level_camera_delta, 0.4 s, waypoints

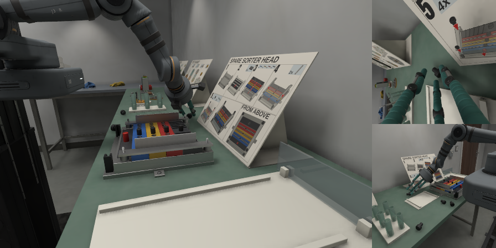R 9 209 880, 23 64 73, 74 38 -56, 40. Base. Camera 248, -1 30 96, 100 2 0

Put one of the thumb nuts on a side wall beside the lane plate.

R502513508500500500498 B500500500
